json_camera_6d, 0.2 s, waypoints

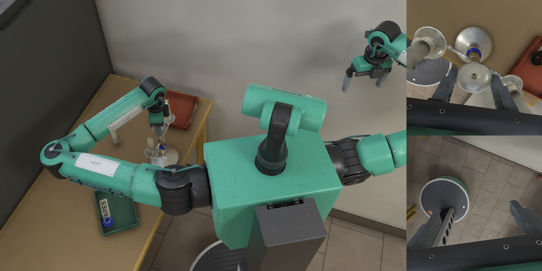R 531 -167 1326, 1 59 81, 98 -15 10, 110. L -167 -32 1506, 2 58 81, -5 -81 58, 54. Base. Camera 2207, -1 -59 -81
{"right": {"position": [0.531, -0.167, 1.326], "rotation": [-0.174, -0.792, 0.585, 0.985, -0.146, 0.095], "gripper": 0.110}, "left": {"position": [-0.167, -0.032, 1.506], "rotation": [-0.999, 0.050, -0.014, -0.048, -0.810, 0.584], "gripper": 0.054}, "base": [0.000, 0.000, 0.000]}

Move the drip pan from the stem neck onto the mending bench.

{"right": {"position": [0.531, -0.167, 1.325], "rotation": [-0.174, -0.793, 0.584, 0.985, -0.146, 0.095], "gripper": 0.110}, "left": {"position": [-0.180, -0.052, 1.510], "rotation": [-0.998, 0.059, -0.022, -0.061, -0.812, 0.581], "gripper": 0.049}, "base": [0.000, 0.000, -0.001]}
